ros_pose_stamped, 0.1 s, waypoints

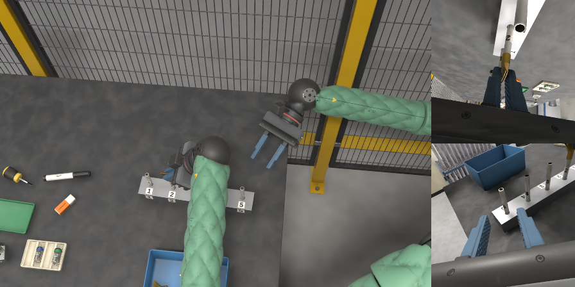R 564 367 118, -40 85 -34, 90 43 0, 40. L 646 605 129, 38 48 -79, -78 63 0, 8. Camera 21 716 1496, 42 -17 -89, -47 -88 -5
right_pose: {position: {x: 0.5641, y: 0.3671, z: 0.1184}, orientation: {x: -0.436, y: -0.694, z: -0.308, w: 0.484}}
right_gripper: {position: 0.0398}
left_pose: {position: {x: 0.6458, y: 0.6050, z: 0.1287}, orientation: {x: -0.409, y: 0.853, z: 0.142, w: 0.291}}
left_gripper: {position: 0.0076}

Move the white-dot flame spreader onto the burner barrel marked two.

right_pose: {position: {x: 0.5640, y: 0.3671, z: 0.1183}, orientation: {x: -0.437, y: -0.693, z: -0.307, w: 0.485}}
left_pose: {position: {x: 0.6457, y: 0.6055, z: 0.1254}, orientation: {x: -0.414, y: 0.852, z: 0.139, w: 0.290}}
left_gripper: {position: 0.0000}
